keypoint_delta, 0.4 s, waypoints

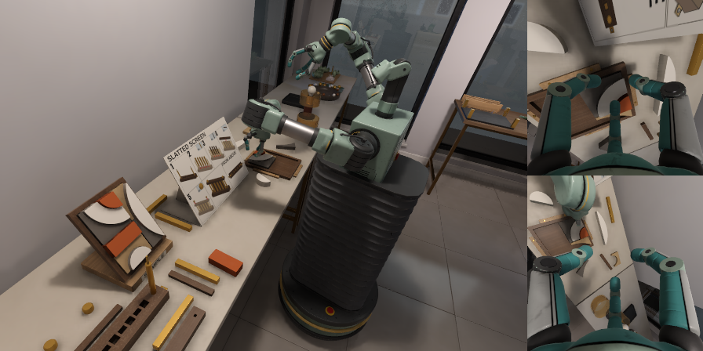R 181 346 1331, -63 76 14, -24 -36 90, 59, tips 0 -44 147, 30 17 147, -30 17 147. L 30 721 1238, -21 97 9, -97 -23 13, 47, tips 0 31 146, 27 -16 146, -27 -16 146. Base. Camera 827, 6 57 82, 99 -11 0

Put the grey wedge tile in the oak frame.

R500500500493490526507510474t500516497i484491495m516491495 L494503384458472515459499516t500500500i500500500m501500500 B500500500
